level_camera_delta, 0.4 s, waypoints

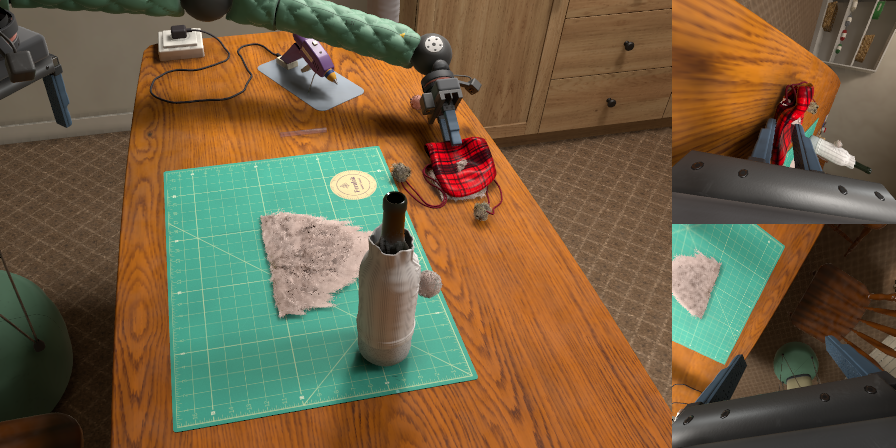R -377 488 691, 0 100 0, -55 0 -84, 110. L 241 829 1163, 18 50 -85, 10 -87 -49, 24. Camera 861, 0 67 74, 100 0 0

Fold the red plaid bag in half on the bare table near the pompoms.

R500500500500500500500 L497485518500498501503
